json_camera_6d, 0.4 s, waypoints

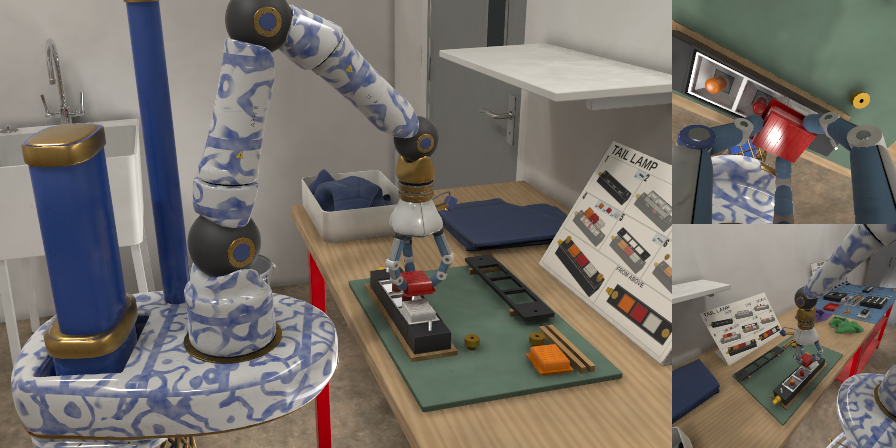R 141 94 1305, 3 93 36, 20 34 -92, 47, tips 0 -32 146, 28 15 146, -28 15 146. Base. Camera 676, -3 -93 -36
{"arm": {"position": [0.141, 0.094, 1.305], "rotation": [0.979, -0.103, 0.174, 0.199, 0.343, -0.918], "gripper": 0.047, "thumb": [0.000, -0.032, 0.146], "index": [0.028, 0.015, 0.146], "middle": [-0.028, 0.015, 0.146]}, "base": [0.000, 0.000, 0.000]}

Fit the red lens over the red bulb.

{"arm": {"position": [0.130, 0.097, 1.341], "rotation": [0.970, -0.113, 0.216, 0.243, 0.343, -0.907], "gripper": 0.033, "thumb": [0.000, -0.024, 0.143], "index": [0.015, 0.009, 0.142], "middle": [-0.015, 0.009, 0.142]}, "base": [0.000, 0.000, 0.000]}
